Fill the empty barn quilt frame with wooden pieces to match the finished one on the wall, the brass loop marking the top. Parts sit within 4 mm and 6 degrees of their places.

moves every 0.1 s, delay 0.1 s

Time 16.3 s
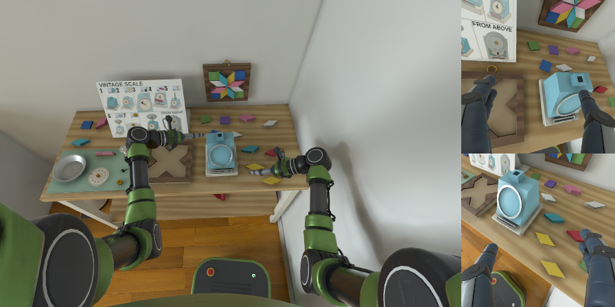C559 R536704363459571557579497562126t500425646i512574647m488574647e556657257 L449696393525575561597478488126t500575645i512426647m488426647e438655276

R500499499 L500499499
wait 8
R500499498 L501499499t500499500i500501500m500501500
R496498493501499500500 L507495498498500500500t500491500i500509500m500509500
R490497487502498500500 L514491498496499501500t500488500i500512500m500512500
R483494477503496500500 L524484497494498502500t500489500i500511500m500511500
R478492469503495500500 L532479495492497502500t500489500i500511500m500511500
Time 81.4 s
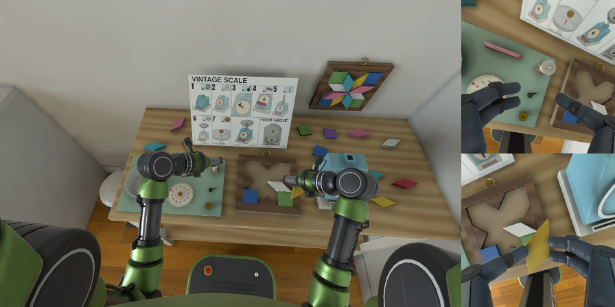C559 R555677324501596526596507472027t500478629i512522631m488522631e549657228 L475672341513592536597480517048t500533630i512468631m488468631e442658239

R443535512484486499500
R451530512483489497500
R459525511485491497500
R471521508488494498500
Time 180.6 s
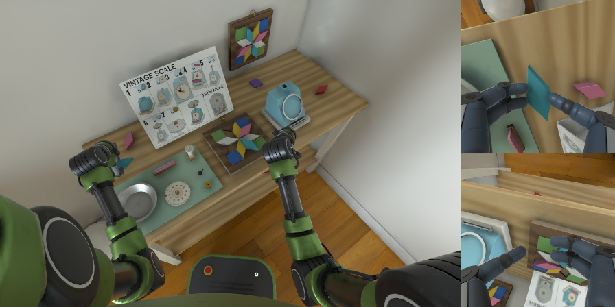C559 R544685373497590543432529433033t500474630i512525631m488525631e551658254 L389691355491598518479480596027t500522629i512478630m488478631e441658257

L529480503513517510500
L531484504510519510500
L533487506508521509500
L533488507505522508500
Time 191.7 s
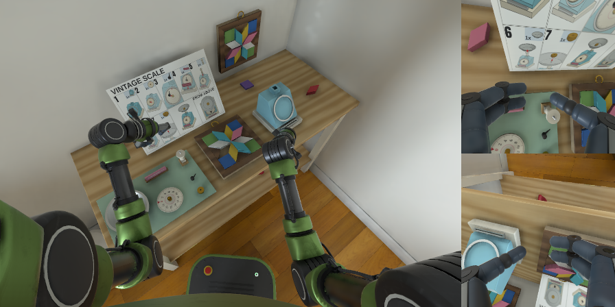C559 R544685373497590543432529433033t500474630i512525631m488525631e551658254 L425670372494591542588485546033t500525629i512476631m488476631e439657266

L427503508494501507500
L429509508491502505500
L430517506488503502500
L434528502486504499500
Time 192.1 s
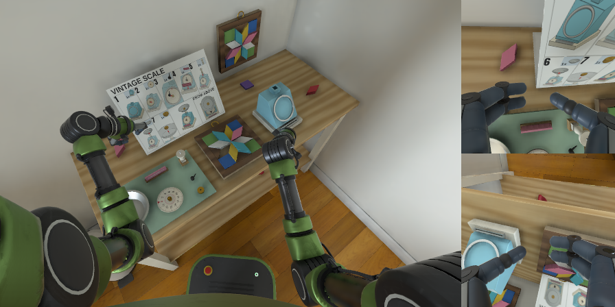C559 R544685373497590543432529433033t500474630i512525631m488525631e551658254 L402672374488593536589494545033t500525629i512476631m488476631e432655275

L439536500485504497500
L448540505483503495500
L458539512481501493500
L470531519481499494500
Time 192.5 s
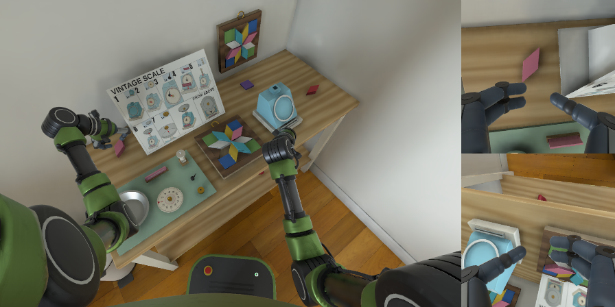C559 R544685372497590543432529433033t500474630i512525631m488525631e552658254 L383683376493598520591498542033t500525629i512476631m488476631e421649286

L482523521483498494500
L491517517487498496500
L496514510
L498509504496499499500
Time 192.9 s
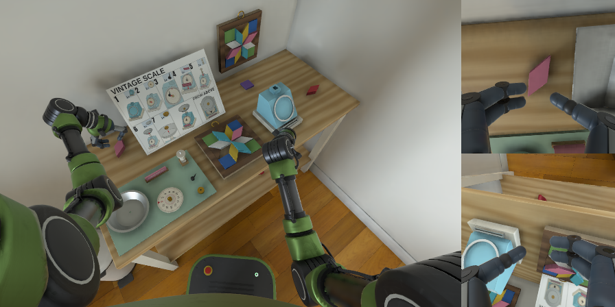C559 R544685372497590542432529433033t500474630i512525631m488525631e552658254 L377691381499600502590500544033t500525629i512476631m488476631e411639299

hold
hold
L501500499
hold
hold
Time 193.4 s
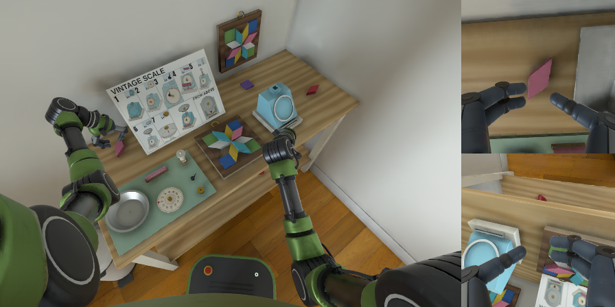C559 R544685372497590543432529433033t500474630i512525631m488525631e552658254 L377693382500600500590500544033t500525629i512476631m488476631e409636303

hold
hold
L502498499
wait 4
L501503498
L500508498
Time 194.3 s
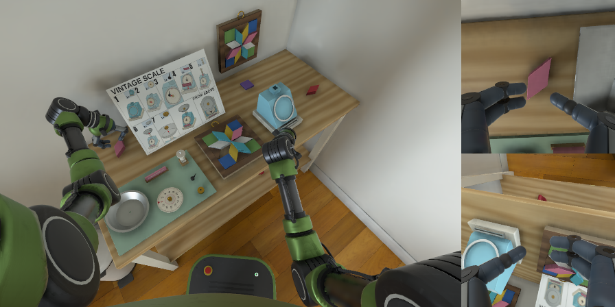C559 R544685372497590543432529433033t500474630i512525631m488525631e552658254 L377693382500600500590500544033t500525629i512476631m488476631e410636302

L500514498500501500500
L500518498
L500518498
L501517498
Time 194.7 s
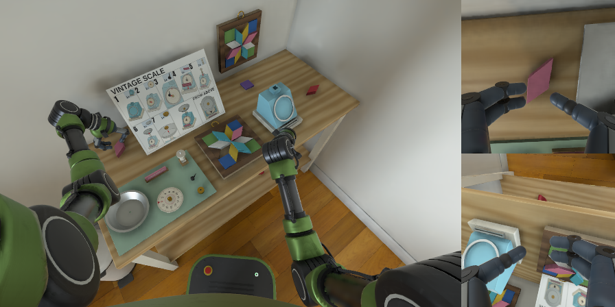C559 R544685372497590543432529433033t500474630i512525631m488525631e552658254 L377697382500600500590500544033t500525629i512476631m488476631e409636303

L500513499
L501509499
L501505499
L501502499
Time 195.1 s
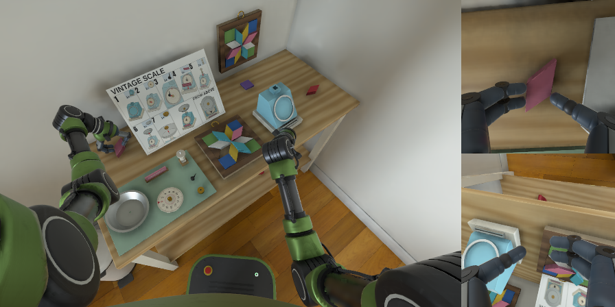C559 R544685372497590543432529433033t500474630i512525631m488525631e552658254 L377702382500600500590500544033t500525629i512476631m488476631e409635303

hold
hold
Lt500496500i500504500m500504500
Lt500495500i500505500m500505500
Lt500501500i500502500m500502500
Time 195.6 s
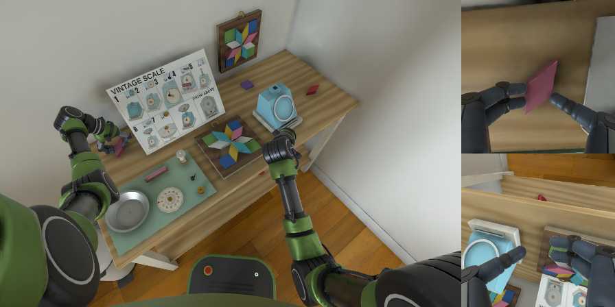C559 R544685372497590543432529433033t500474630i512525631m488525631e552658254 L377703382500600500590500544031t500524630i512476631m488476631e409635303

Lt500497498i500502498m500502498
Li500502499
L501499499t500495498m500503499
L501497499i500503499
L501496499
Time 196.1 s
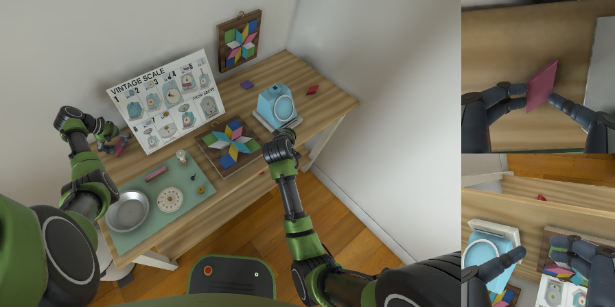C559 R544685372497590543432529433033t500474630i512525631m488525631e552658254 L377703382500600500590500544027t500522628i512478630m488478630e409635303

L501495499t500497499i500504499m500504499
L501494500t500496499
L501493499t500495498m500504498
Lt500494497i500504498m500505498
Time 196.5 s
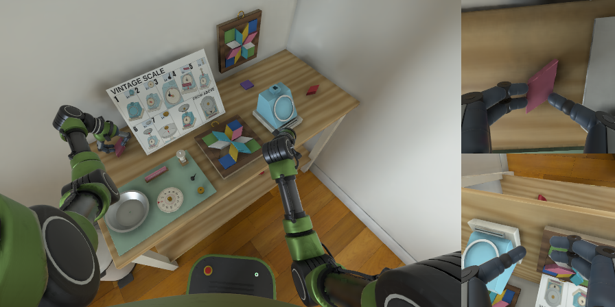C559 R544685372497590543432529433033t500474630i512525631m488525631e552658254 L377702382500600500590500544027t500522629i512478630m488478631e409636303

Lt500493497i500505498
Lm500506498
hold
Lt500491496i500506498m500507497
hold
L501497499t500490495i500507497
L501491497501500501500
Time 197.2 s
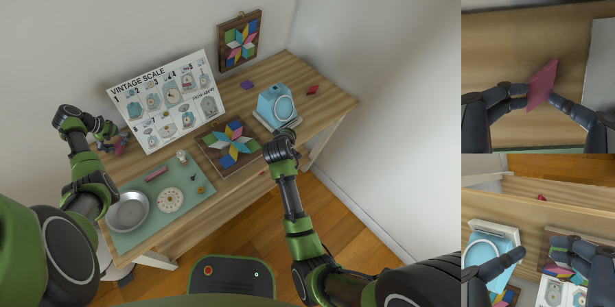C559 R544685372497590543432529433033t500474630i512525631m488525631e552658254 L377701382500600500590500544027t500522629i512478631m488478631e409636303

L502484494502501501500
L504477486507502503500
L507473476511503504500
L515468465516505507500
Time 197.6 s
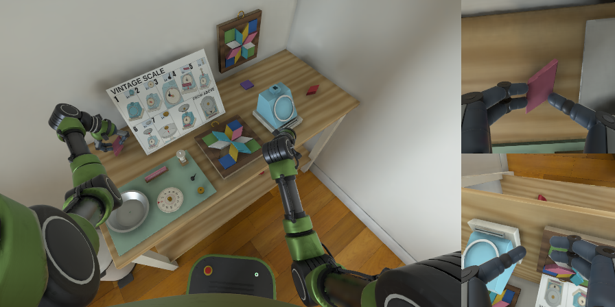C559 R544685372497590542432529433033t500474630i512525631m488525631e552658254 L377696380498600504591500543027t500522629i512478631m488478631e411638300

L524465458519506509500
L538465455519507511500
L549467455517508511500
L558472457514509509500
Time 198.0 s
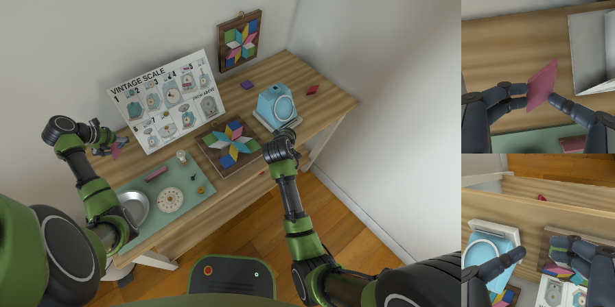C559 R544685372497590543432529433033t500474630i512525631m488525631e552658254 L384686368490597523593501537027t500522629i512478631m488478631e421650283

L563477459511509507500
L567484462508510504500
L569489465505511501500
L572493470502512499500
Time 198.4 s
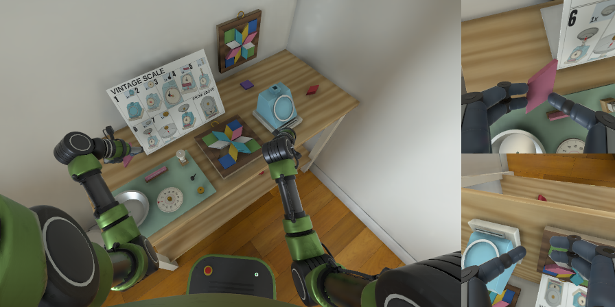C559 R544685373497590543432529433033t500474630i512525631m488525631e551658254 L403679356485592536596504528027t500522629i512478631m488478631e436657265

L573495475500512497500
L574494479500512496500
L574493482500512496500
L574492485501512495500
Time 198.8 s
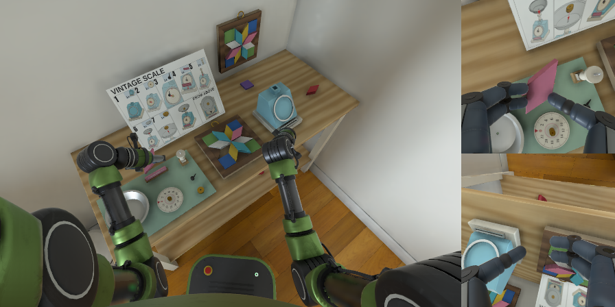C559 R544685373497590543432529433033t500474630i512525631m488525631e551658255 L426678349492592538599502516027t500522629i512478631m488478631e444659252

L575492491501513494500
L574497501500513494500
L573502512499512495500
L571509522496511496500
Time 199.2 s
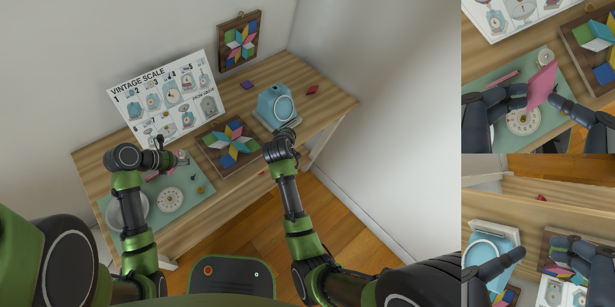C559 R544685373497590543432529433033t500474630i512525631m488525631e551658255 L449676347502592539600497503027t500522629i512478631m488478631e445658246

L569512530492510498500
L568514534488510500500
L567513538484510502500
L562514541481509504500
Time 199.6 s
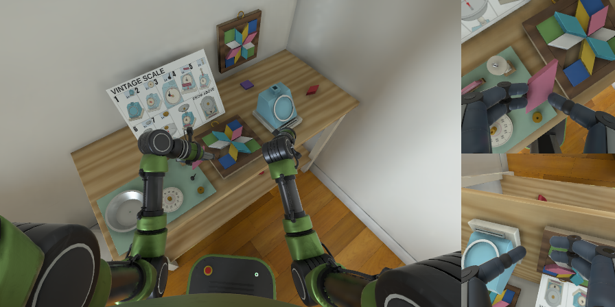C559 R544685373497590543432529433033t500474630i512525631m488525631e551658255 L470680355506595530600496492027t500522629i512478631m488478631e444658256

L555516544480509505500
L545517542481508505500
L535517538483506504500
L524516528488504503500
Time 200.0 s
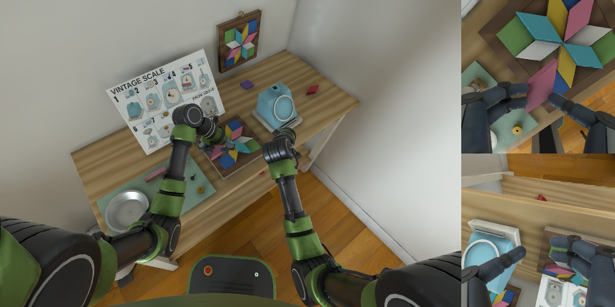C559 R544685372497590542432529433033t500474630i512525631m488525631e551658254 L487686367503600509599499483027t500522629i512478631m488478631e449654281

L514514518492503502500
L507510508
hold
hold
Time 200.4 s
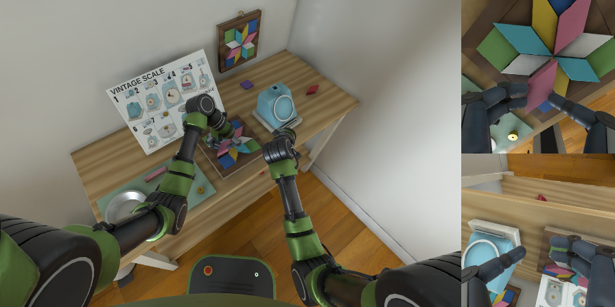C559 R544685372497590543432529433033t500474630i512525631m488525631e551658254 L492690373500600499598499480027t500522629i512478631m488478631e454648294

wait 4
L499500500
hold
L499500500
hold
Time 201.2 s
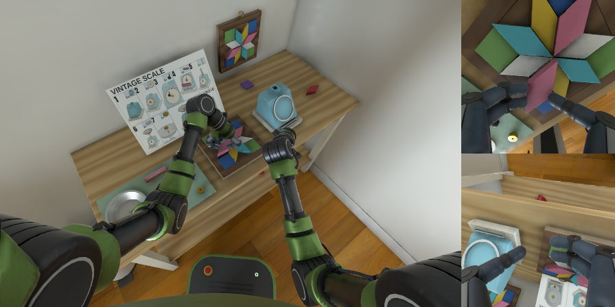C559 R544685372497590543432529433033t500474630i512525631m488525631e551658254 L492690374501600500598499480027t500522629i512478631m488478631e454648294

hold
L499501498
L498503497500500499500
L498506496
L498508497
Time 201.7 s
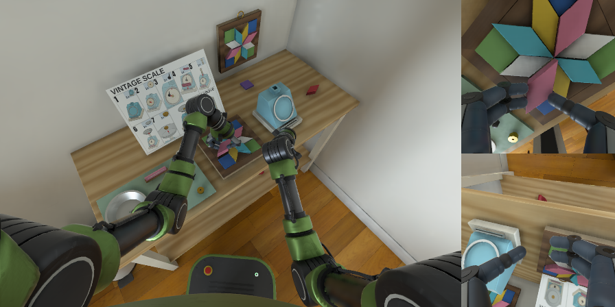C559 R544685372497590543432529433033t500474630i512525631m488525631e551658254 L491691373501600500598499480027t500522629i512478631m488478631e454648294

L499509498
L500509499
L501507500
L502506501
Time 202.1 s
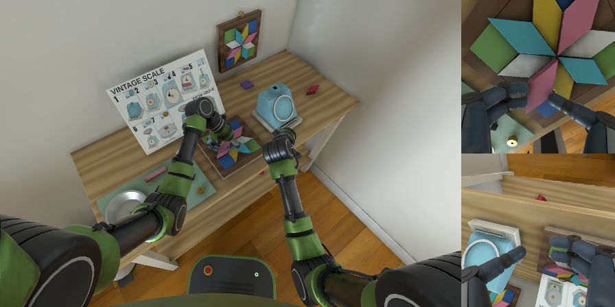C559 R544685372497590543432529433033t500474630i512525631m488525631e551658254 L491694373501600499598498480027t500522629i512478631m488478631e453649293

L502506501
L502507500
L501507499
L500506499
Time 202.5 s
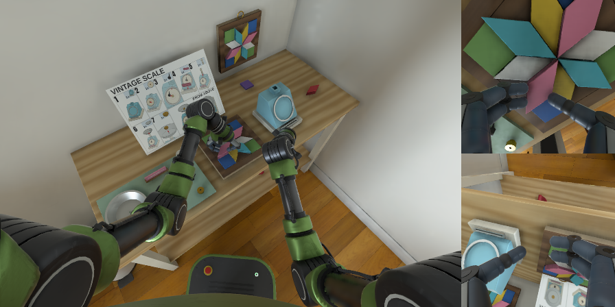C559 R544685372497590543432529433033t500474630i512525631m488525631e551658254 L491696373501600499598498480027t500522629i512478631m488478631e453648293

hold
hold
hold
L500500499
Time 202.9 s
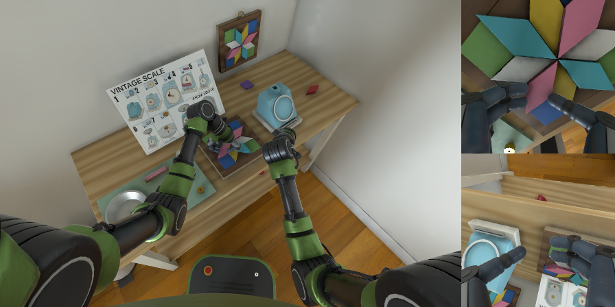C559 R544685372497590543432529433033t500474630i512525631m488525631e551658254 L492697374502600500598498480027t500522628i512478631m488478631e453648293

L500499499t500492496i500505498m500506497
Lt500497499i500502499m500502499
L499498499t500501500i500499500m500499500
Lt500502500i500498500m500498500
hold
L500499499t500502500m500498500
Lt500502501
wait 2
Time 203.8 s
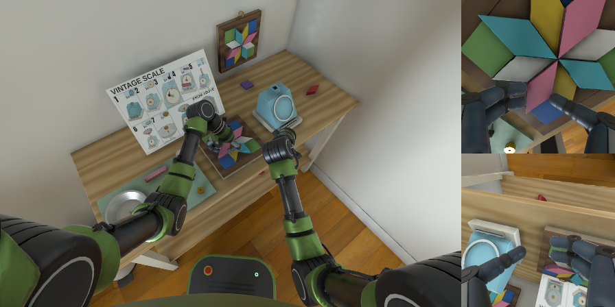C559 R544685372497590543432529433033t500474630i512525631m488525631e551658254 L491697373501600499598498480032t500525629i512476631m488475631e453649293

L500492499
L499485498t500505500i500496500m500496500
L498479494504500499500t500513507i500487507m500488507
L496477488509500497500t500517515i500481515m500482515
L493477481514500495500t500519515i500484513m500484513
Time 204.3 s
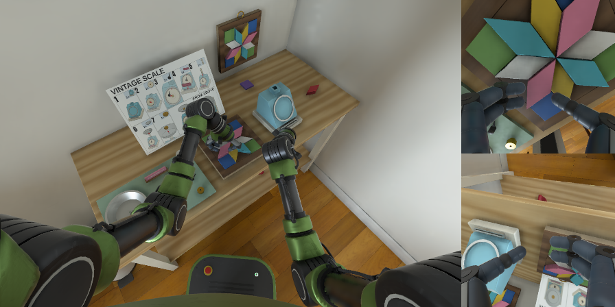C559 R544685372497590543432529433033t500474630i512525631m488525631e551658254 L491694373502600500598498480041t500530631i512472632m488472632e453649293

L490475474518500494500
L487470465520500493500i500494503m500494503
L484464458519500493500m500496502
L483460454516499494500t500501500
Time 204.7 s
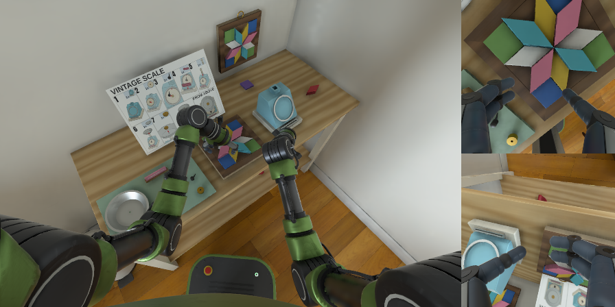C559 R544685372497590543432529433033t500474630i512525631m488525631e551658254 L489686367508598517598496480076t500548645i512455645m488455645e449654279

L483459453513499496500
L484463457510500497500
L486469463508500498500
L489477471507500498500
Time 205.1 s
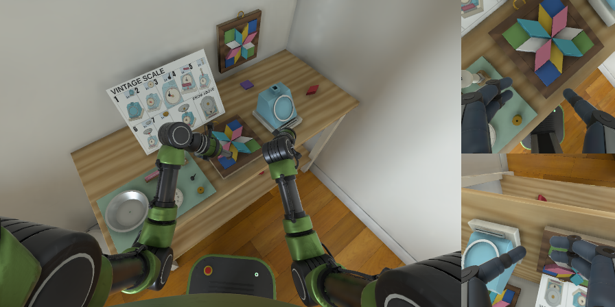C559 R544685373497590543432529433033t500474630i512525631m488525631e551658254 L484674354513594533598494479080t500549645i512452646m488452647e445658261

L492483478505500498500
L495490486
hold
L499498497
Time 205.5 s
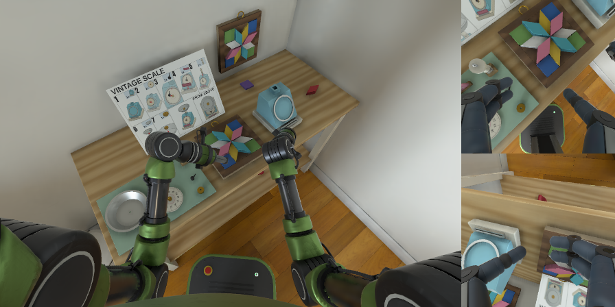C559 R544685373497590543432529433033t500474630i512525631m488525631e551658255 L481668346515591539597493479080t500549645i512452646m488452647e444659253

hold
hold
R500491498
R500483496t500496500i500504500m500504500
R501474488t500488507i500512507m500512507
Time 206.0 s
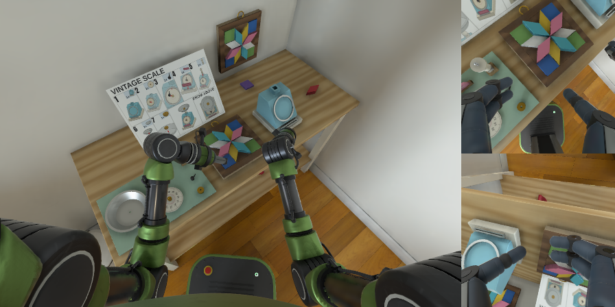C559 R544684373497590542432529433033t500474630i512525631m488525631e551658254 L480667346515591539597493479080t500549645i512452646m488452647e443659252

R502468478t500483515i500519515m500519515
R503462464t500480514i500516513
R503457455499500500500t500487509
R504456448i500506503m500506503
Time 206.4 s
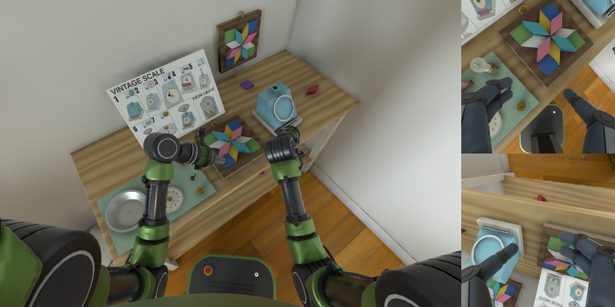C559 R544675367497590543432529433068t500457642i512542644m488542644e552658252 L481667345515591539597493479080t500549645i512452646m488452647e444659252

R504456448
R504460452
R503466459
R503474467
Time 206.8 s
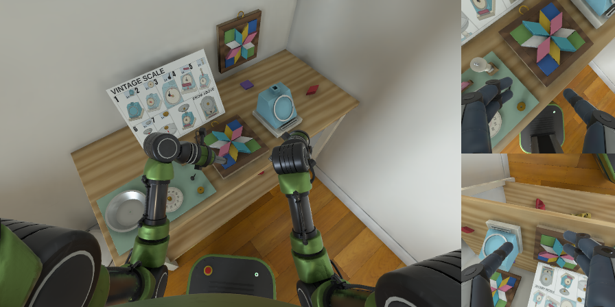C559 R545662352497591542432529433080t500451645i512548646m488548647e554659244 L480667346515591539597493479080t500549645i512452646m488452647e444659252

R502482476500500500500
R501489484
hold
hold
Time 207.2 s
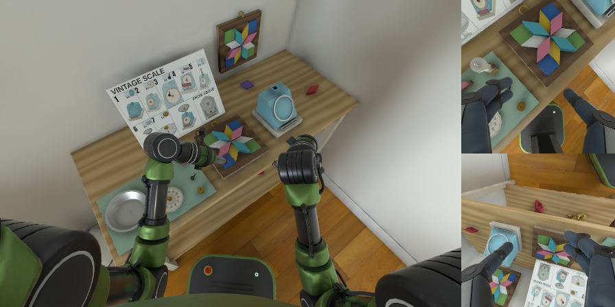C559 R546655344497591542432529433080t500451645i512548647m488548647e555658239 L480667346515591539597493479080t500549645i512452646m488452647e444659252

hold
hold
hold
hold
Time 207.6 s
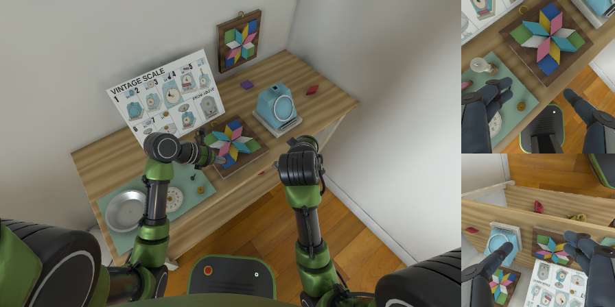C559 R546655343497591542432529433080t500451645i512548647m488548647e555658239 L481667346515591539597493479080t500549645i512452646m488452647e444659252

hold
hold
hold
hold
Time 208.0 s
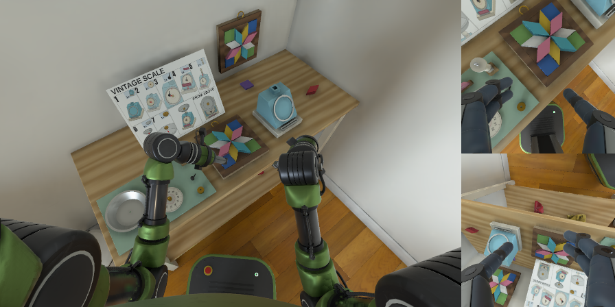C559 R546655343497591542432529433080t500451645i512548647m488548647e555658239 L480667346515591539597493479080t500549645i512452646m488452647e444659252

done
